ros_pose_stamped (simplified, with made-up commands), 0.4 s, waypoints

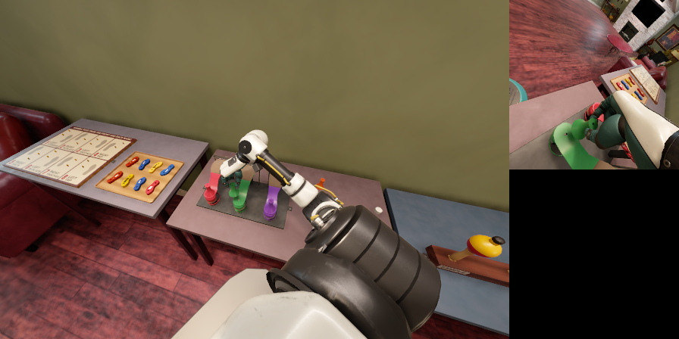R 440 -309 186, -1 0 -100, 51 86 0, 6, tips 16 32 124, 16 60 125, 6 45 62, -11 43 56, -22 42 51. Base. Head -44 46. Camera 50 -61 758, 50 -48 -73, -69 -72 0
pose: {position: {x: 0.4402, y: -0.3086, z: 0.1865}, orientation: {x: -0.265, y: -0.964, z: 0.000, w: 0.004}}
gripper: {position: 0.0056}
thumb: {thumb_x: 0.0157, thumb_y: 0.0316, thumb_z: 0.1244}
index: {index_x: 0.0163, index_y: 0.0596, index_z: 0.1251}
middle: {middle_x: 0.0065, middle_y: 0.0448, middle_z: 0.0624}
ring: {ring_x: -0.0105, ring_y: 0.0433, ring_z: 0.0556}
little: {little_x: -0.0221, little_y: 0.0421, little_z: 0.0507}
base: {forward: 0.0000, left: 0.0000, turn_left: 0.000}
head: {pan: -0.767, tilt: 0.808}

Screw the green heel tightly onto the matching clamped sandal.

pose: {position: {x: 0.4352, y: -0.3108, z: 0.1846}, orientation: {x: -0.266, y: -0.964, z: 0.000, w: 0.004}}
gripper: {position: 0.0000}
thumb: {thumb_x: 0.0180, thumb_y: 0.0514, thumb_z: 0.1175}
index: {index_x: 0.0189, index_y: 0.0411, index_z: 0.1180}
middle: {middle_x: 0.0065, middle_y: 0.0448, middle_z: 0.0623}
ring: {ring_x: -0.0107, ring_y: 0.0437, ring_z: 0.0554}
little: {little_x: -0.0215, little_y: 0.0416, little_z: 0.0510}
base: {forward: -0.0002, left: 0.0001, turn_left: 0.000}
head: {pan: -0.765, tilt: 0.808}
